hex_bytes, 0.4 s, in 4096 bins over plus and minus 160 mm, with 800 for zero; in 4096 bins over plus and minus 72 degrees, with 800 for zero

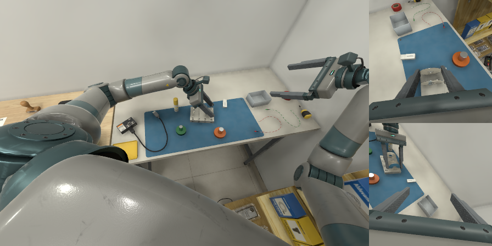R 406 376 451, -41 62 67, 57 -40 72, 128. L 143 571 453, 62 79 -4, -7 0 -100, 64. Camera 621, 0 84 54, 100 0 0

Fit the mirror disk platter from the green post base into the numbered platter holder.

8008008008008008000007D480183980080080091C
